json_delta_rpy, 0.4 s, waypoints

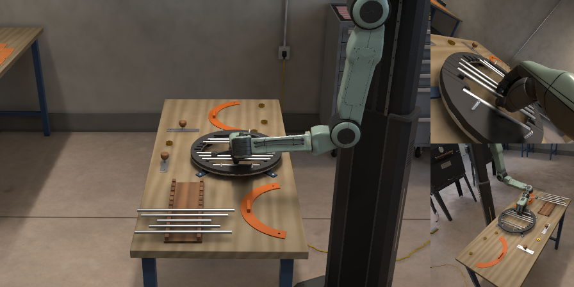R 121 -445 42, -35 -25 -90, -74 -53 43, 6, tips 19 43 149, 31 68 150, 7 69 149, -14 52 68. Base. Camera 1795 726 1140, -71 -54 -45, -60 80 0

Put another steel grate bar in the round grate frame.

{"arm": {"position": {"x": -0.1, "y": 0.0, "z": 0.5}, "grip": 0.07, "thumb": {"thumb_x": 0.0, "thumb_y": -1.1, "thumb_z": 0.0}, "index": {"index_x": 0.5, "index_y": 0.6, "index_z": 0.0}, "middle": {"middle_x": 0.1, "middle_y": 1.0, "middle_z": 0.0}, "ring": {"ring_x": 0.0, "ring_y": -0.8, "ring_z": 0.5}}, "base": {"forward": -0.3, "left": 0.0, "turn_left": 0.0}}
